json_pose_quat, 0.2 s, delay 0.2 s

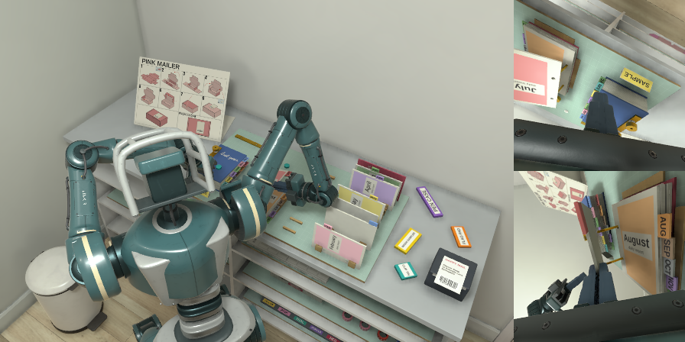R 211 -414 121, 83 47 -30, -26 -15 -95, 3. L 332 -222 147, 9 -41 -91, 76 62 -20, 0. Base. Camera -722 157 1233, 64 -34 -69, -47 -88 1
{"right": {"position": [0.211, -0.414, 0.121], "rotation": [0.511, -0.696, 0.405, -0.300], "gripper": 0.003}, "left": {"position": [0.332, -0.222, 0.147], "rotation": [0.130, 0.403, 0.889, -0.172], "gripper": 0.000}, "base": [0.000, 0.000, 0.000]}

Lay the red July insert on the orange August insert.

{"right": {"position": [0.212, -0.413, 0.112], "rotation": [0.498, -0.706, 0.412, -0.291], "gripper": 0.000}}
